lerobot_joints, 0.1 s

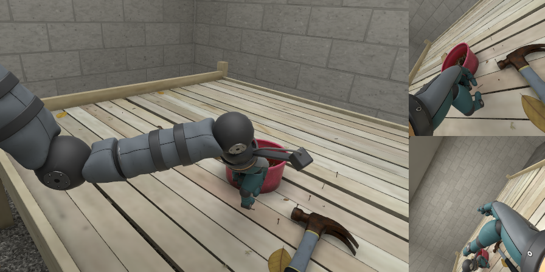R joints 32 25 -9 91 -74 46 -146, 532 -70 827, -6 98 17, 100 5 5, 96, tips 15 -12 123, 21 106 124, 4 106 125, -13 107 122, -28 104 102. L joints 24 13 3 81 -20 -85 56, 501 364 495, 2 1 -100, -44 -90 -2, 7, tips 18 -31 106, 18 -63 108, 6 -44 74, -10 -40 66, -21 -39 60. Torso joints 425. Camera 395 -113 858, 0 91 -42, 100 2 5
{"right_j1.pos": 31.8, "right_j2.pos": 25.0, "right_j3.pos": -9.3, "right_j4.pos": 91.4, "right_j5.pos": -74.5, "right_j6.pos": 46.4, "right_j7.pos": -146.1, "right_grip.pos": 100, "right_thumb_x.pos": 14.9, "right_thumb_y.pos": -12.0, "right_thumb_z.pos": 123.1, "right_index_x.pos": 21.1, "right_index_y.pos": 105.6, "right_index_z.pos": 124.2, "right_middle_x.pos": 3.9, "right_middle_y.pos": 106.3, "right_middle_z.pos": 125.3, "right_ring_x.pos": -12.6, "right_ring_y.pos": 106.7, "right_ring_z.pos": 121.6, "right_little_x.pos": -28.1, "right_little_y.pos": 104.3, "right_little_z.pos": 102.2, "left_j1.pos": 24.4, "left_j2.pos": 13.4, "left_j3.pos": 2.8, "left_j4.pos": 81.5, "left_j5.pos": -20.3, "left_j6.pos": -84.9, "left_j7.pos": 56.1, "left_grip.pos": 7, "left_thumb_x.pos": 17.7, "left_thumb_y.pos": -31.3, "left_thumb_z.pos": 106.2, "left_index_x.pos": 18.3, "left_index_y.pos": -62.8, "left_index_z.pos": 107.7, "left_middle_x.pos": 6.4, "left_middle_y.pos": -43.6, "left_middle_z.pos": 74.2, "left_ring_x.pos": -9.8, "left_ring_y.pos": -40.3, "left_ring_z.pos": 66.0, "left_little_x.pos": -21.0, "left_little_y.pos": -38.8, "left_little_z.pos": 59.6, "t1.pos": 425.5}

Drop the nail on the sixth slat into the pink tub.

{"right_j1.pos": 31.8, "right_j2.pos": 25.0, "right_j3.pos": -9.2, "right_j4.pos": 91.5, "right_j5.pos": -74.4, "right_j6.pos": 46.4, "right_j7.pos": -146.1, "right_grip.pos": 100, "right_thumb_x.pos": 14.9, "right_thumb_y.pos": -12.0, "right_thumb_z.pos": 123.1, "right_index_x.pos": 21.1, "right_index_y.pos": 105.6, "right_index_z.pos": 124.3, "right_middle_x.pos": 3.9, "right_middle_y.pos": 106.3, "right_middle_z.pos": 125.3, "right_ring_x.pos": -12.6, "right_ring_y.pos": 106.7, "right_ring_z.pos": 121.6, "right_little_x.pos": -28.1, "right_little_y.pos": 104.3, "right_little_z.pos": 102.2, "left_j1.pos": 25.6, "left_j2.pos": 13.6, "left_j3.pos": 3.2, "left_j4.pos": 79.0, "left_j5.pos": -19.8, "left_j6.pos": -84.7, "left_j7.pos": 55.7, "left_grip.pos": 8, "left_thumb_x.pos": 17.8, "left_thumb_y.pos": -31.7, "left_thumb_z.pos": 106.7, "left_index_x.pos": 18.3, "left_index_y.pos": -62.4, "left_index_z.pos": 107.6, "left_middle_x.pos": 6.4, "left_middle_y.pos": -43.7, "left_middle_z.pos": 74.3, "left_ring_x.pos": -9.9, "left_ring_y.pos": -40.4, "left_ring_z.pos": 65.3, "left_little_x.pos": -20.7, "left_little_y.pos": -38.7, "left_little_z.pos": 59.7, "t1.pos": 425.5}
